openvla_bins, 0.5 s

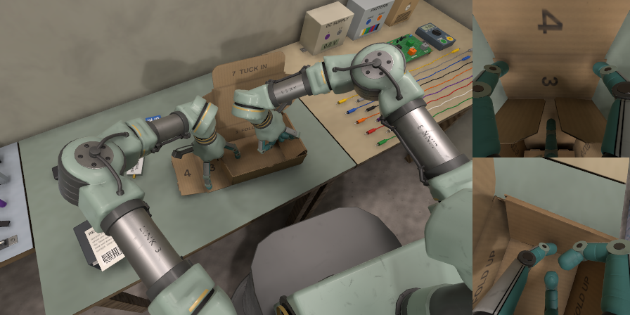R 140 -58 872, 46 30 84, 20 88 -43, 10, tips 0 1 146, 16 10 108, -16 10 108. L -67 19 860, 8 49 87, -76 -53 37, 134, tips 0 74 147, 66 -38 146, -65 -38 146. Base. Camera 763, 1 -52 -85

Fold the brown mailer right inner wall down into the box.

131 134 139 157 151 186 17 128 127 129 128 128 128 128 128 128 128 128 128 128 128 128 237 128 128 128 128 128 128 128 128 128 128 128 128
